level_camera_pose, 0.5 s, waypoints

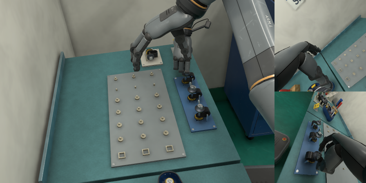R 130 688 877, 0 100 -1, -24 -1 -97, 7, tips 15 30 108, 25 62 109, 6 44 75, -13 40 67. L 26 384 551, 0 100 0, 100 0 -1, 96, tips 17 13 122, 29 -106 123, 6 -107 125, -18 -107 121. Camera 753, -6 66 75, 100 8 0
R533672469500600499476499403007t500500500i500500500m500500500r500500500 L507596388500600500600500499096t500500500i500500500m500500500r500500500

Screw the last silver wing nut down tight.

R533672469500600498476499403000t509503499i500499499
